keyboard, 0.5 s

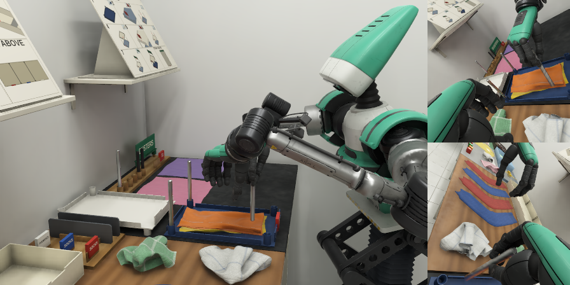R 101 374 1064, -11 99 -11, -60 -15 -79, 4, tips 15 37 124, 24 57 125, 6 55 125, -10 43 58, -22 41 52. L 33 329 886, -8 97 24, 35 25 -90, 41, tips 15 -19 124, 21 -75 125, 4 -75 125, -13 -75 122, -28 -77 110. Base. Camera 556, 0 25 97, 100 0 0

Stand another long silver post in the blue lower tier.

R> d34 f20 s11 q4 x4 L> a2 r2 s3 e2
